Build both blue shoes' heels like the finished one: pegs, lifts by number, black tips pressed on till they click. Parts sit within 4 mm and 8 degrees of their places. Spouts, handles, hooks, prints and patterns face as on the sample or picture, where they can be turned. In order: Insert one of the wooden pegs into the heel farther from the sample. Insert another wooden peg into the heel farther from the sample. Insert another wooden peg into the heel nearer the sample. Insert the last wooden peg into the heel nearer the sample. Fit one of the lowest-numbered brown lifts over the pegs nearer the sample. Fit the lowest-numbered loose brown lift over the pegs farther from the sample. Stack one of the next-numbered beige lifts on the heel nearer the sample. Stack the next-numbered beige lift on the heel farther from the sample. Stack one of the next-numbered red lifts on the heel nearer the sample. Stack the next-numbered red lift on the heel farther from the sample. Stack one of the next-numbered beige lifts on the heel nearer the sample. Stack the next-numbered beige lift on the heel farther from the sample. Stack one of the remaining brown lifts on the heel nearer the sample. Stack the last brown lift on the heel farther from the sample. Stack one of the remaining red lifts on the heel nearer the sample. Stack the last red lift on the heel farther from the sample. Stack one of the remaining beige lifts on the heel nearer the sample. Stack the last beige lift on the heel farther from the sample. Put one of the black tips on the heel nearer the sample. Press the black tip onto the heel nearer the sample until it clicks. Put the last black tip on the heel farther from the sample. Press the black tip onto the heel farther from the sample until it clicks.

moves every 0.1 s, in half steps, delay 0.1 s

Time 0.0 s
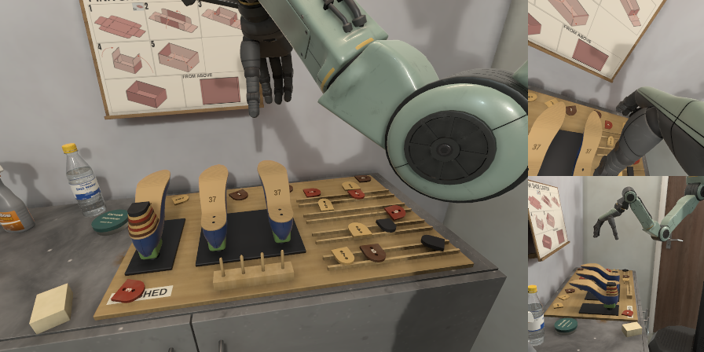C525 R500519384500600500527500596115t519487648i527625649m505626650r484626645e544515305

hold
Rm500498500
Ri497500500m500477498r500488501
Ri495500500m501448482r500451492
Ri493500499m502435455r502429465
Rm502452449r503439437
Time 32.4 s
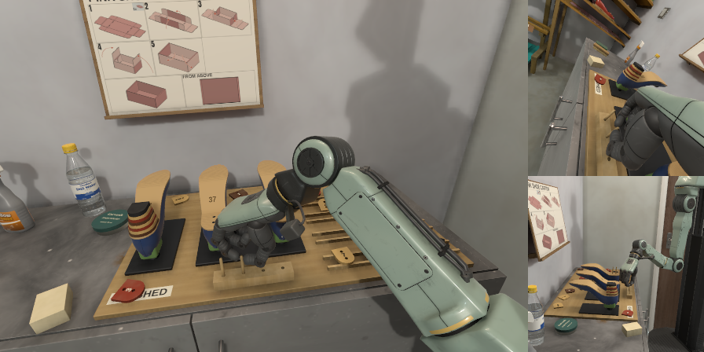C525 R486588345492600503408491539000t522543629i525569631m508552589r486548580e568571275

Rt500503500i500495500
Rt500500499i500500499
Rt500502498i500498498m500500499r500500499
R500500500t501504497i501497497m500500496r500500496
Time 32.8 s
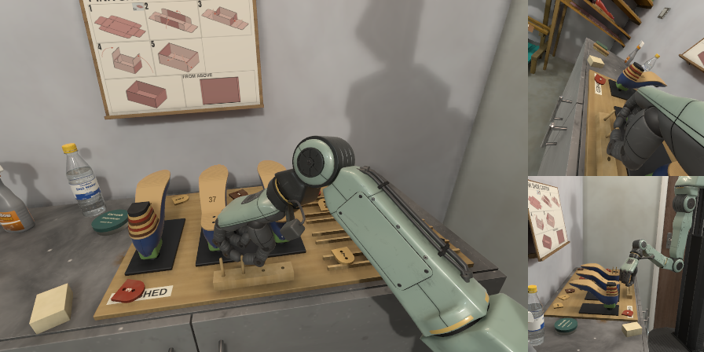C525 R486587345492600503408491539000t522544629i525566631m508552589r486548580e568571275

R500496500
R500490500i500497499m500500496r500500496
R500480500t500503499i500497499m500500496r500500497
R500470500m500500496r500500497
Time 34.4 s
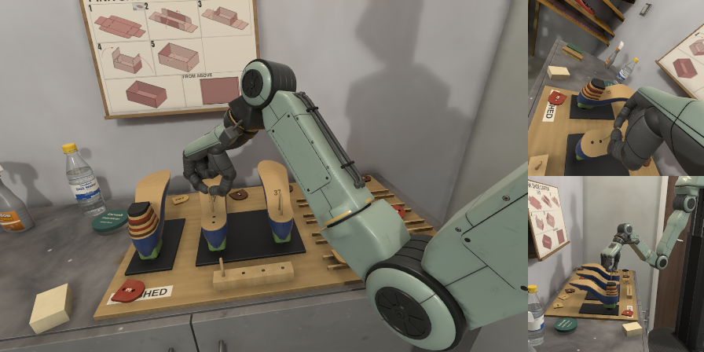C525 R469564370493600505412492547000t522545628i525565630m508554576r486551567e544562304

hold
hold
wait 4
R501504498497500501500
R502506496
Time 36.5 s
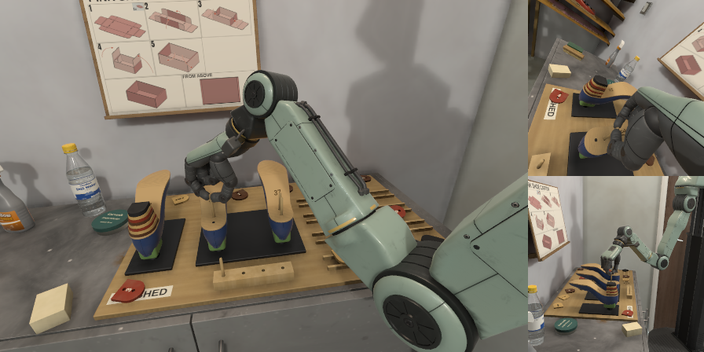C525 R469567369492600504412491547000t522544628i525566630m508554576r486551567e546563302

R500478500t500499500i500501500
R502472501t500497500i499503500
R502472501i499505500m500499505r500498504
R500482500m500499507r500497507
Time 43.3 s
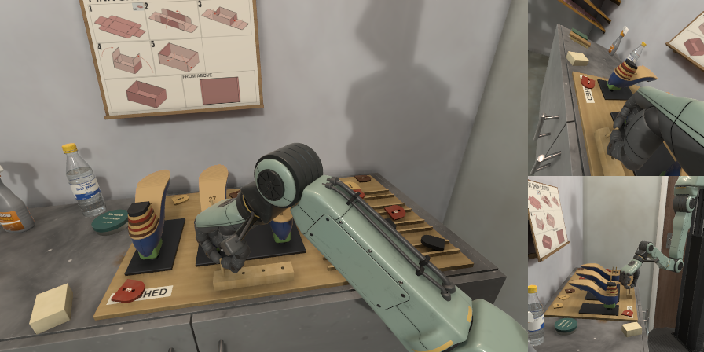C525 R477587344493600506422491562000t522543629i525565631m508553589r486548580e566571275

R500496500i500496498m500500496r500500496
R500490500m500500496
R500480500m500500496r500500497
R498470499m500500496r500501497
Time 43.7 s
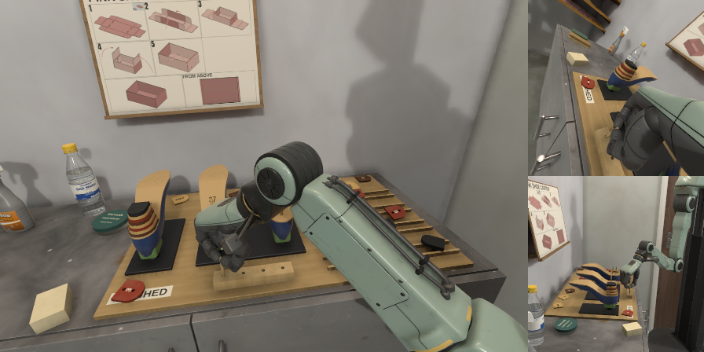C525 R477586344493600506422491562000t522544628i525565630m508553584r486548574e565571275

R499454502
R498436508500498500500m500500496r500501497
R493430519498494499500
R489434533498488499500m500500497r500501497
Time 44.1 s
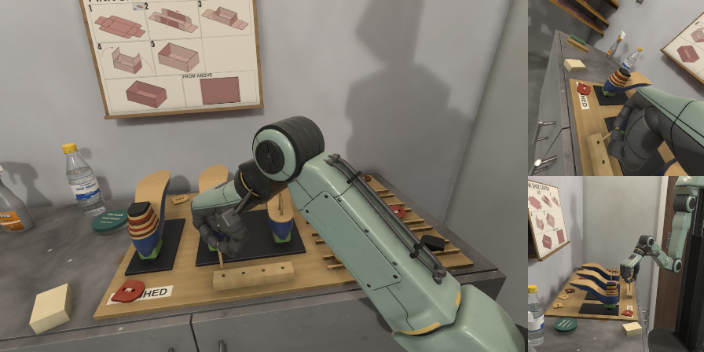C525 R476576344493600506421491561000t522544628i525565630m508553580r486549571e561570279

R484448550498486499500m500501498
R481464564500486500500
R481478566500486500500r500502499
R482490558500488500500
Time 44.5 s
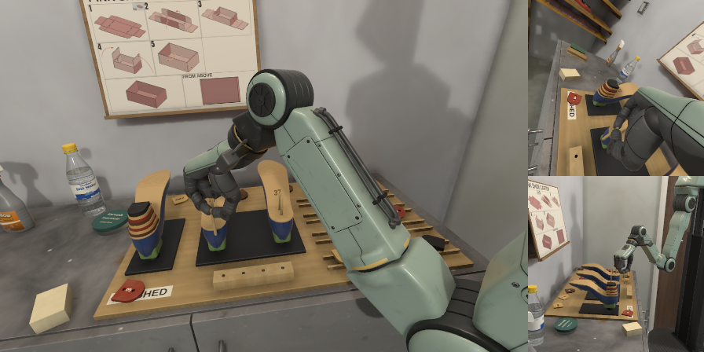C525 R473565355493600505416491553000t522544628i525565630m508554576r486550568e550566293

R487500542500492500500
R492508523
R496510509
R498506504
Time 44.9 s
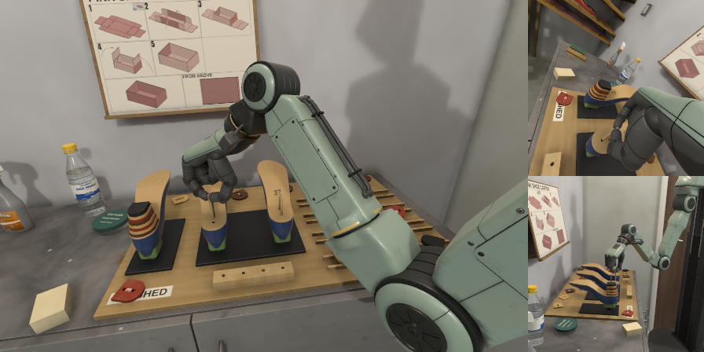C525 R470564364493600504412492548000t522544628i525565630m508554576r486552568e546563300

hold
hold
hold
hold
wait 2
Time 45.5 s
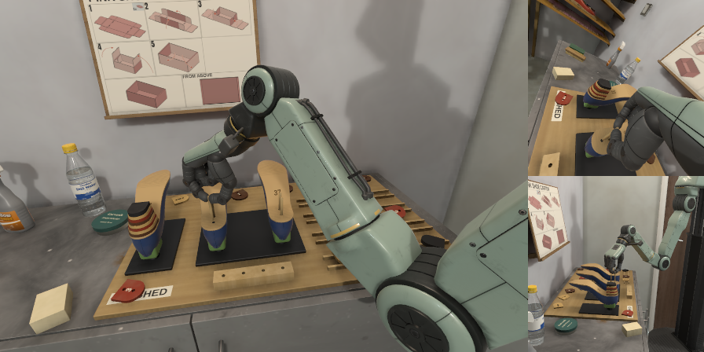C525 R470565365493600504413492548000t522544628i525565630m508554576r486552568e546563300

hold
R503502499
R503504499
R500504500
R500506500
R500508500
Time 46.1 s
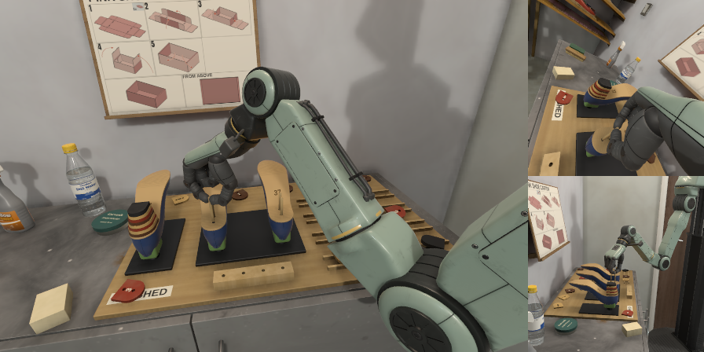C525 R470566365493600504413492548000t522544628i525565630m508554576r486552568e547564300

R500506500
R500506500
hold
hold
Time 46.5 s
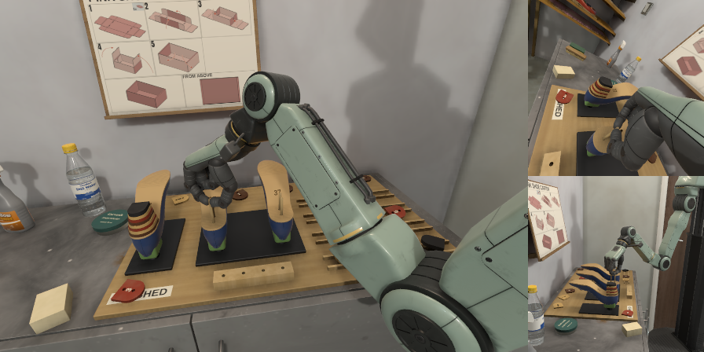C525 R470567365493600504413491548000t522544628i525565630m508554576r486552568e547564299

R500500500t500503499i500497499
R500498500t500501500i500499500
Rt500499500i500501500
R500496500
R500488500t500499499i500501499
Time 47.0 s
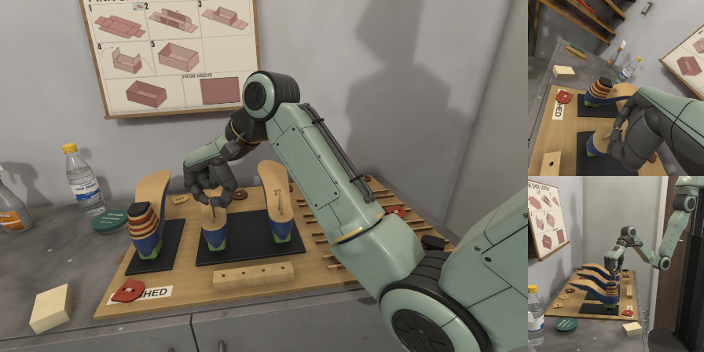C525 R470567365493600504413492548000t522544628i525565631m508554576r486552568e547564299

R500478500t500499500
R500474500t500497500i499503500
R502472501t500496500i499506500m500499505r500498504
R502482501t500498500m500498508r500497508
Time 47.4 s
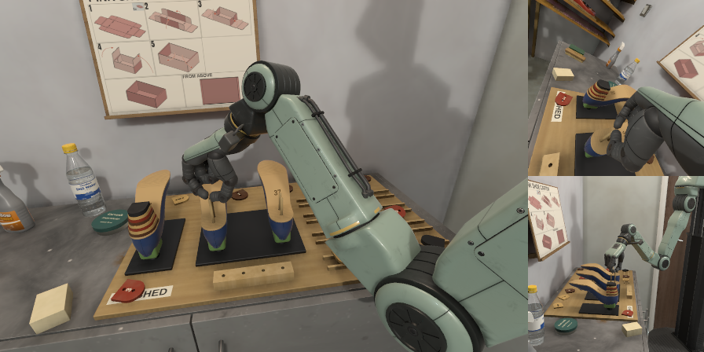C525 R470563364493600504413492548000t522542628i525567630m508554576r486552568e546563301

R500494500m500498509r500497508
Rt500500501i500502501m500500507r500499506
Rm500501506r500499505
Rm500500503
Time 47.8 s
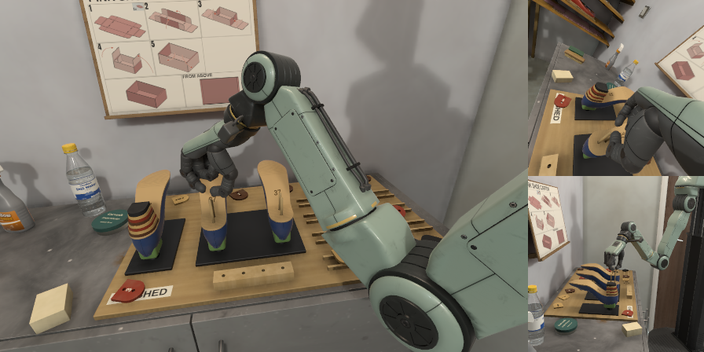C525 R470561365493600504413492548003t522540628i524572630m508552585r486549576e545562302

Rm500500502
Rm500500501
hold
Rt500502500i500498500
Rt500505500i500495500
Ri500495500
Rt500504500i500495500
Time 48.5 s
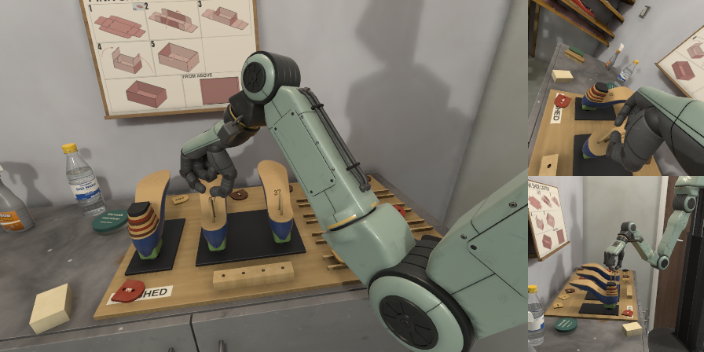C525 R470561365493600504413492548003t522541629i524572631m508552589r486548579e545562302

Rt500503500i501494500
Rt500503500
R500502500t500504500i500496500
R500508500t500504500
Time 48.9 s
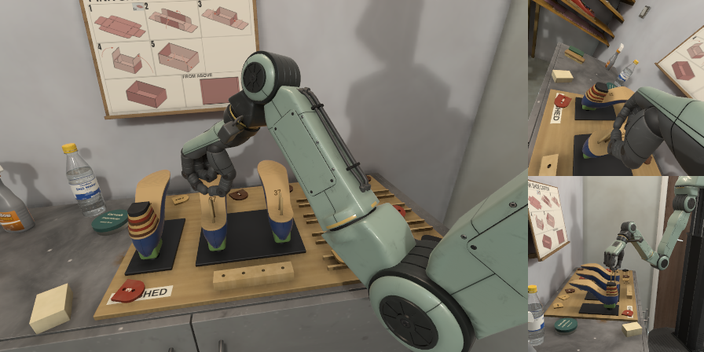C525 R470561365493600504413492548000t522546629i525565631m508552589r486548579e545562302

R499514502t500501499i500498499
R499516502t501502498i501496498m500500498r500501498
R500514500m500500496r500500497
R501512498r500500496
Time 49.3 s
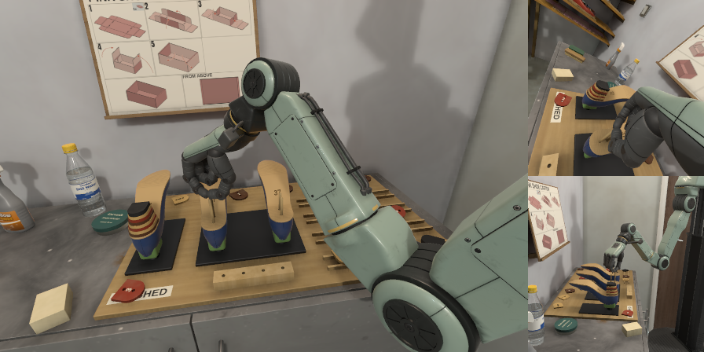C525 R470563365493600504413492548000t522548629i525563631m508552589r486548579e546563301

R501514498m500500496r500500496
R500518500500498500500t500503500i500495498
R500522500r500501499
R502524501500500500500
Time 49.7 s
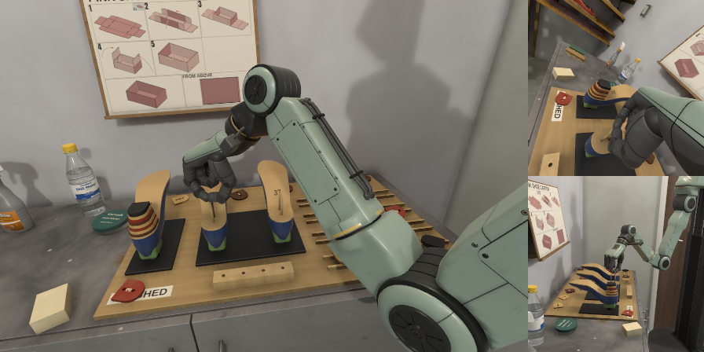C525 R470565365492600504413491548000t522548628i525563631m508552584r486549575e547563300

R502530501t501503500r500501500
R500528500t501503499i501495497m500501499r500500499
R501526498t501504499i501494497m500501498r500500498
R501526498m500501497r500501498
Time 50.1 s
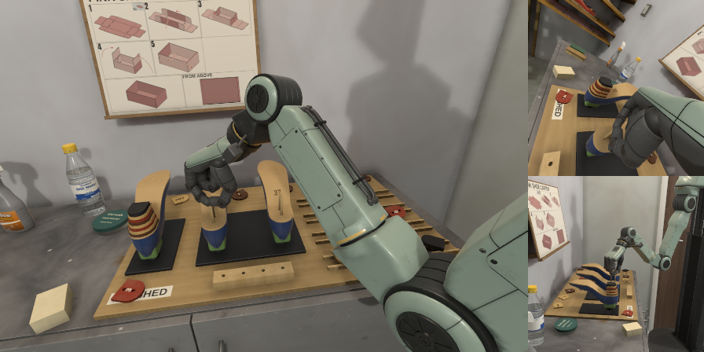C525 R470568365491600505413490547000t522549626i525563631m508552583r486550574e548564299

Rt501504500i502492497m500500497r500501498
Rt501505500i502492496m500500497r500501498
Ri502491496r500501498
R500520500m500500498r500500498
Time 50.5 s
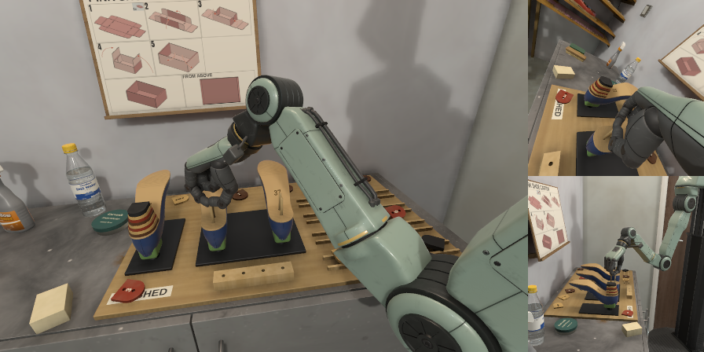C525 R470568365491599505413490547000t523550625i526563631m508553580r486550572e548564298

R500508500t499498505i498499502m500500502r500499501
R500492500t498481516i497516512m500499507r500498506
R498474499t496469519i495533516m500500507r500499507
R500460500t495463517i495531511m500500507r500499507
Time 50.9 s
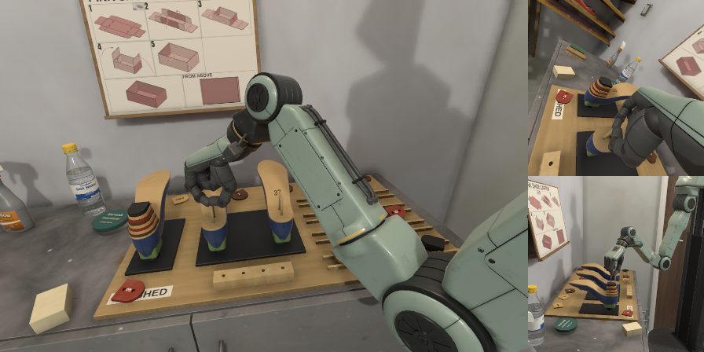C525 R470567365492600504413491547000t522550627i526563632m508553580r486550571e547564299

R502448505497502501500t498469509i496522505m500500505r500499505
R503434517497506503500t500487502
R506438536497506503500t500497500
R508452554496506505500t499502500
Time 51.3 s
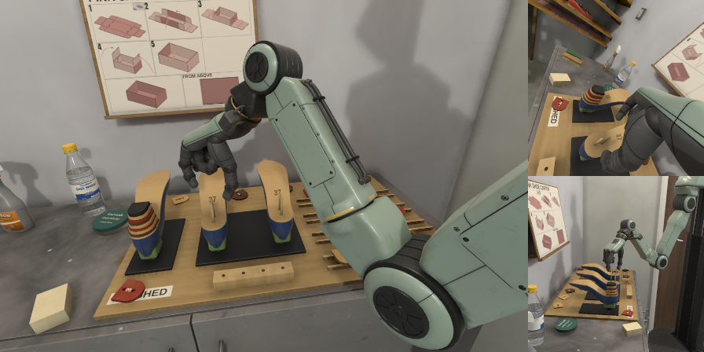C525 R471555366491600503414490549046t519510647i520599648m508552589r486548580e543561305

R510474575496508505500
R511494586496510505500
R514510590495510506500
R514522588495508506500
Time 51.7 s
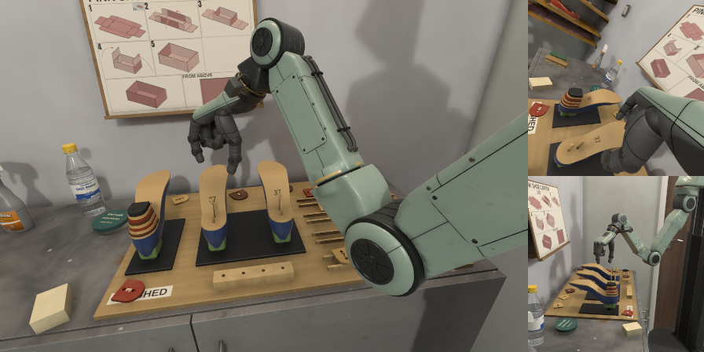C525 R472549382488599500417490555045t518512647i520600648m508552589r486548580e541555317

R513528587496508509500
R514534585494510508500
R512538585495508506500
R508544583493506506500
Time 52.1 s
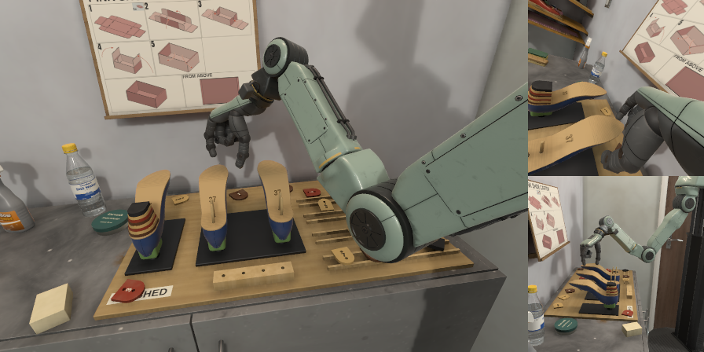C525 R475553398483598496421489560045t518512647i520600648m508552589r486548580e544551325

R506552578493504506500
R502558572494502504500
R499564564493500501500
R497568554493498501500
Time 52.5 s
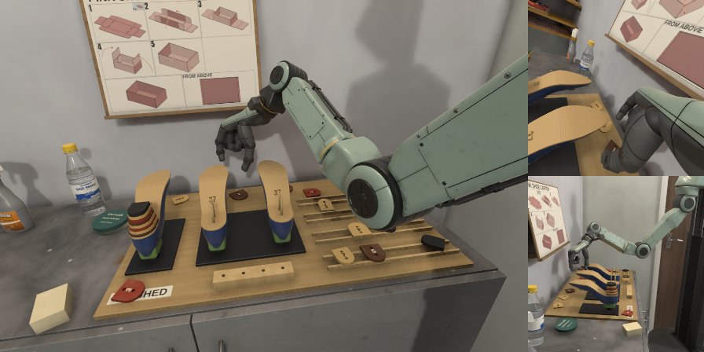C525 R476564416479597490423490563045t518512647i520600648m508552589r486548580e545544334

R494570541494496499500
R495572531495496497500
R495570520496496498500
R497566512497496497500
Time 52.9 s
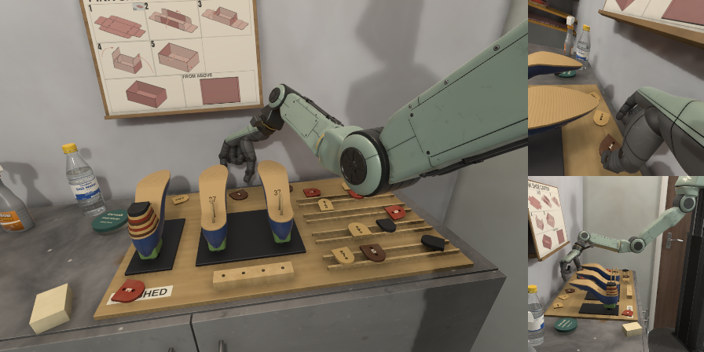C525 R475578427480596483421495562045t518512647i520600648m508552589r486548580e544536343

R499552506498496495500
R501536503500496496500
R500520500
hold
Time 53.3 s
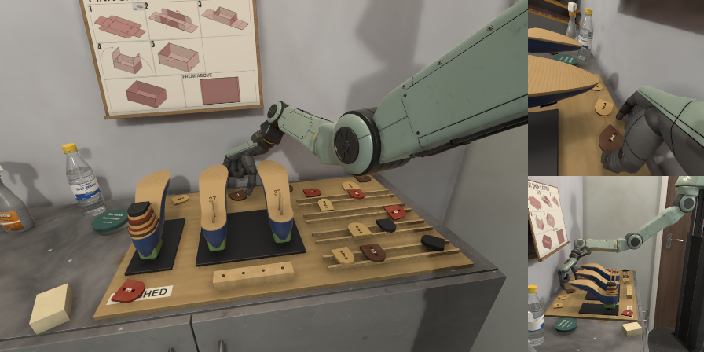C525 R475591429483596479419499559045t518512647i520600648m508552589r486548580e542530347

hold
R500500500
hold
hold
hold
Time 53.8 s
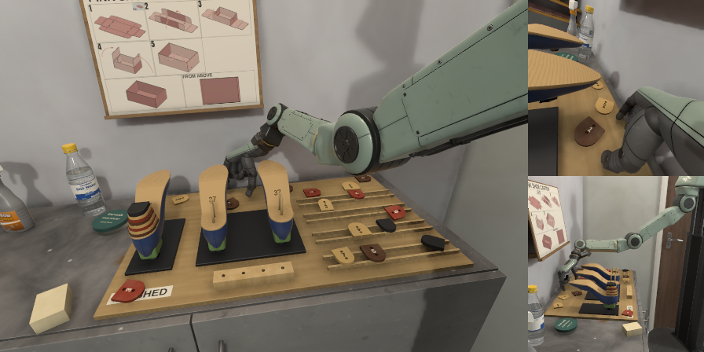C525 R475593429484597479419499559045t518512647i520600648m508552589r486548580e542530347

R499486488500504496500t502502496i500498496
R499474473499510493500t502503501i500496500r500500499
R498478457497518488500t501499501i500499498r500501500
R500490447496524480500t500502498
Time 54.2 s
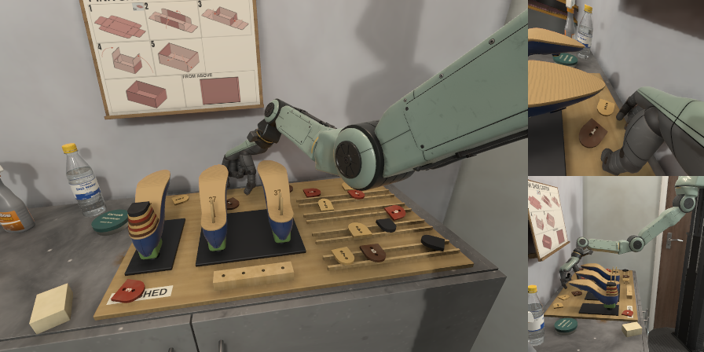C525 R476589425487597480422502563042t520514646i520598646m508552589r486548580e542535343

R499496445497528479500t499501496i500501497
R499498445494530480500
R500502447493528481500i500500499r500499500
R500508462495516487500t499499500
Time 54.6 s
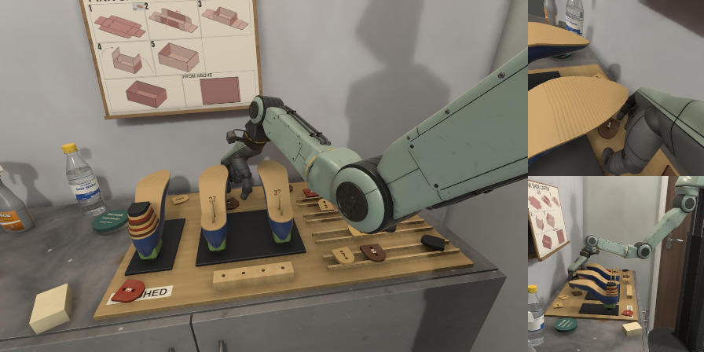C525 R476588413496598479439515578041t519515643i520598644m508552589r486549580e540545331

R499514478496506494500
Rt501500500
R501504498t501500500
hold
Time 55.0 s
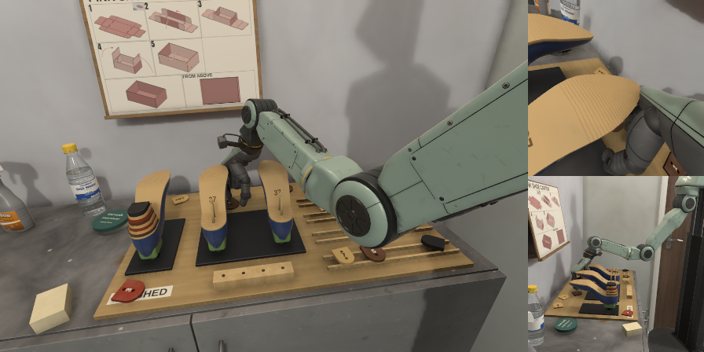C525 R476590409499597477444519581042t519514643i520598644m508552589r486548580e539547327

hold
hold
R498512499
R498522499
R498522499
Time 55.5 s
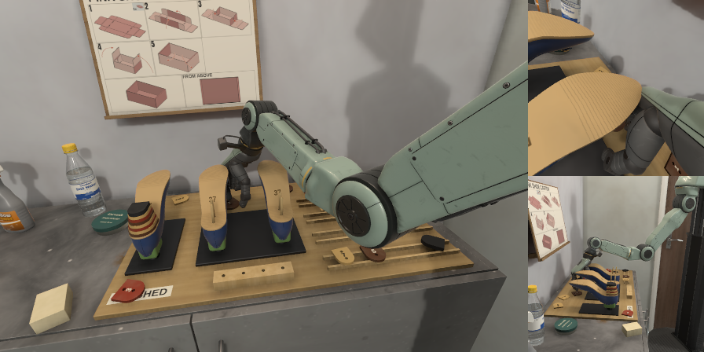C525 R476592409499597477444519581042t519514643i520598644m508552589r486548580e539547327

R499514502
R501508507
R502504514
R502504519i499502501
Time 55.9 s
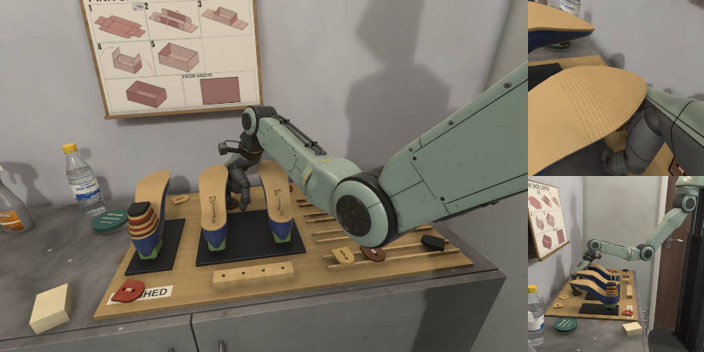C525 R476594410499597477444519581041t519514643i520596643m508552589r486548580e539547327

R502504519i499503501
R502504519i499504501
R502504519i499505501
R503504517i498506501
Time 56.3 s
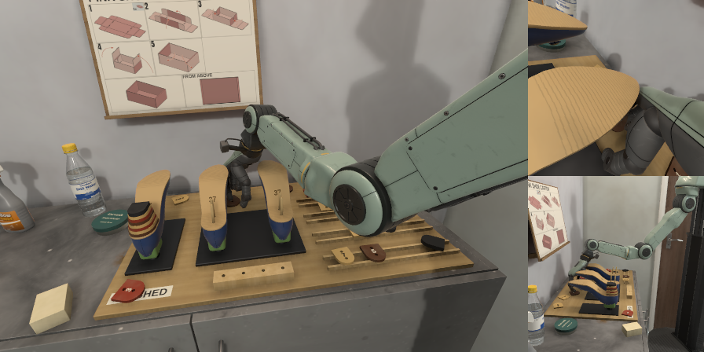C525 R476594414499597477444519581040t519515643i520595644m508552589r486548580e538545330

R502504519
R502504519i499506501
R502506519i499506500
R502506519
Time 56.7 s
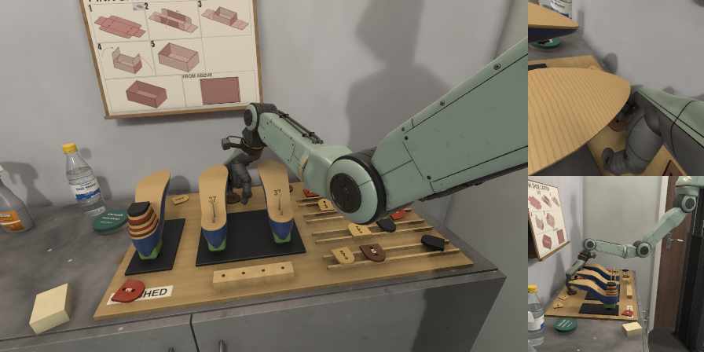C525 R476594418499597477444518581041t519515643i519597644m508552589r486548580e538542333

R501506516i499506500
R502504510
R503500503
R502492501
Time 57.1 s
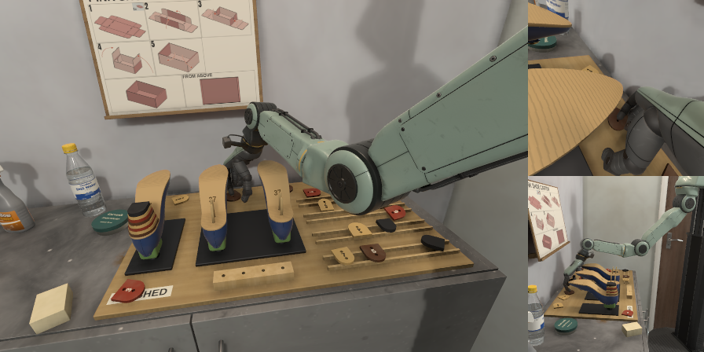C525 R476594420499597477444518581042t519514643i519599644m508552589r486548580e537540336

R499486502
R494482508505498503500i500498500
R490486513510496507500i501496500
R485498519514496509500
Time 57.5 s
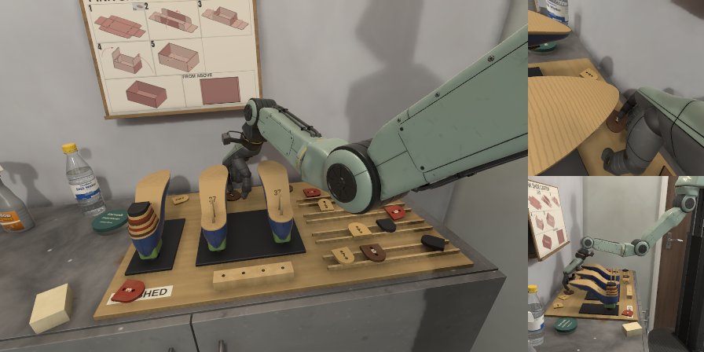C525 R476591421499598478443517581044t519514643i519602644m508552589r486548580e537540336

R480508524515494511500
R479514521515494511500
R485512519513496510500
R491508509
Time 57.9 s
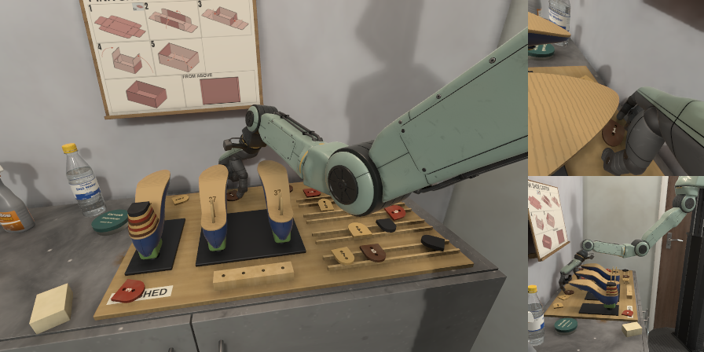C525 R471593427491599489439503579042t519514643i519599644m508552589r486548580e538540336

R498502504504500502500
hold
hold
hold
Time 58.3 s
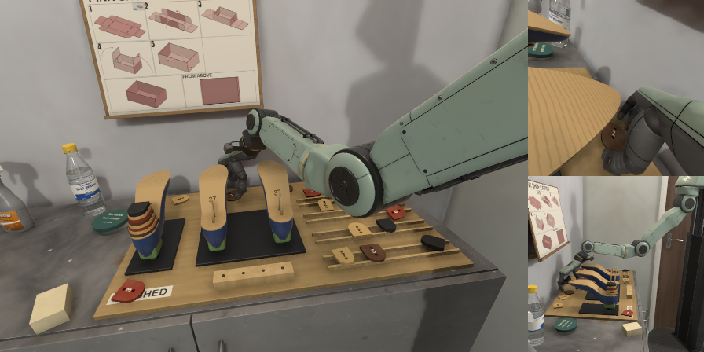C525 R470593428490599492438500579042t519514643i519599644m508552589r486548580e538541335

R498522504t501503493i501496494
R498542508t501505491i501495492
R498536508i501495492
R498518504t501505492i501496492
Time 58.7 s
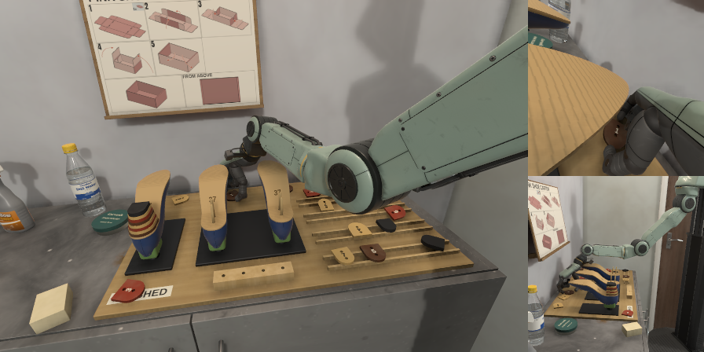C525 R470598429490599492438500579037t520517638i520594639m508552589r486548580e538540336

R500512500t501505494i501496494
Rt501505495i501496495
Rt500501500i500500499
Rt499501502i500497500m500500499r500501499
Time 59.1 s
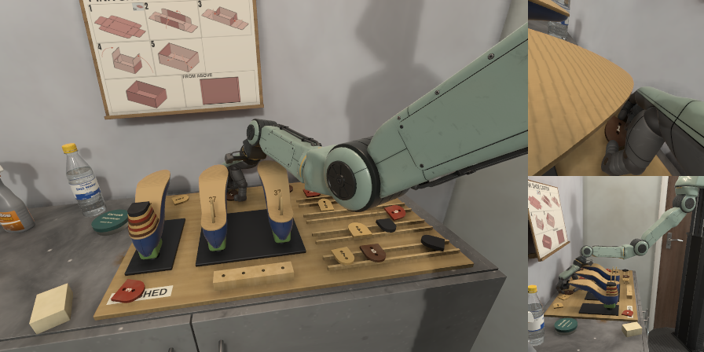C525 R470600429490599492438500579029t522523629i522590631m508552589r486548580e537539337

Rm500500497r500501497
Rt500503500i501496499m500500496r500500496
R500498500m500500496r500500496
R503476497501502503500m500500497
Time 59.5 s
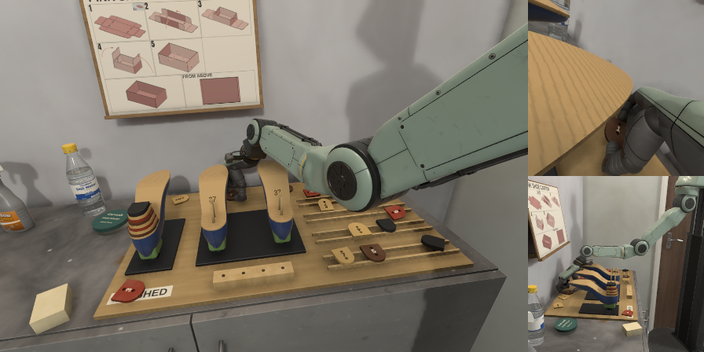C525 R470600429490599492438500579029t521523631i522589631m508553586r486549577e537539337

R507448494504504506500i500497499r500501498
R510422493505506509500t501504499i500496499m500500498r500501498
R511412494505508509500m500500498r500501498
R510408492503514508500t501505499i501495499m500500497r500501498
